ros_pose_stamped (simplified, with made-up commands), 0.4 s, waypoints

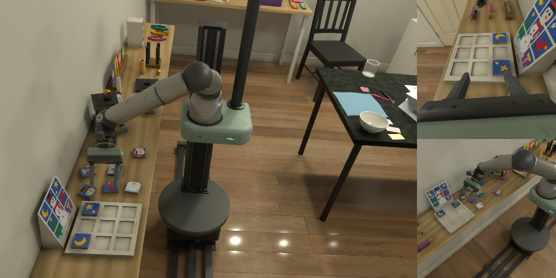R 529 -343 918, 81 8 -58, 10 -100 0, 66. Base. Camera 1343 -91 1799, -78 7 -63, 1 100 10
pose: {position: {x: 0.5293, y: -0.3429, z: 0.9185}, orientation: {x: -0.888, y: -0.045, z: -0.456, w: 0.021}}
gripper: {position: 0.0664}
base: {forward: 0.0000, left: 0.0000, turn_left: 0.000}

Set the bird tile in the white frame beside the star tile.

pose: {position: {x: 0.4762, y: -0.3333, z: 0.8947}, orientation: {x: -0.885, y: -0.058, z: -0.461, w: 0.029}}
base: {forward: 0.0001, left: 0.0000, turn_left: 0.000}
